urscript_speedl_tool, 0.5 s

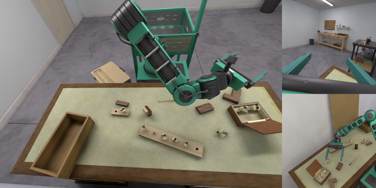R 438 412 450, 83 14 54, 53 7 -84, 128. Camera 726, -6 79 60, 100 8 0

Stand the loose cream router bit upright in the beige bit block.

speedl(in_tool([-0.190, 0.106, -0.148, -0.46, -0.72, 0.26]), a=5)
rq_move(68)
